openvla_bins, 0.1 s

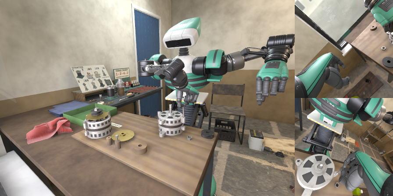R 174 45 660, 2 94 35, 78 -24 59, 1, tips 19 35 106, 20 57 108, 7 45 63, -10 43 56, -22 41 51. L 404 6 495, 5 97 25, 72 -21 66, 19, tips 15 -23 124, 15 -71 125, 6 -44 74, -10 -40 66, -21 -39 60. Base. Camera 371, -5 -97 -25

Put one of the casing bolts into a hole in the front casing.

128 128 128 128 128 128 0 128 128 128 128 128 128 128 128 128 128 128 128 128 128 128 128 128 128 128 128 128 51 128 128 128 128 128 128 128 128 128 128 128 128 128 128 128 128 128 128
